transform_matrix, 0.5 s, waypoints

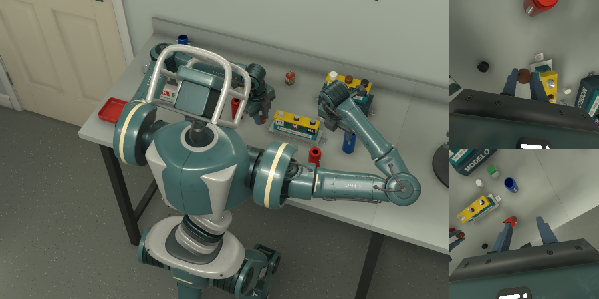R 302 -322 1079, 27 -10 -96, -35 -94 0, 51. L 387 -43 944, 10 -8 -99, 89 -43 13, 26. Base. Camera -885 -514 2424, 57 28 -77, 38 -92 -5
right matrix: 0.899 -0.346 0.267 0.302 -0.333 -0.938 -0.095 -0.322 0.284 -0.003 -0.959 1.079; gripper: 0.051
left matrix: 0.440 0.892 0.104 0.387 0.898 -0.433 -0.078 -0.043 -0.025 0.128 -0.991 0.944; gripper: 0.026
base: 0.000 0.000 0.000

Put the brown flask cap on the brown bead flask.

right matrix: 0.899 -0.346 0.268 0.302 -0.333 -0.938 -0.094 -0.323 0.284 -0.004 -0.959 1.079
left matrix: 0.137 0.991 0.008 0.442 0.991 -0.137 0.001 -0.147 0.002 0.008 -1.000 0.993; gripper: 0.021
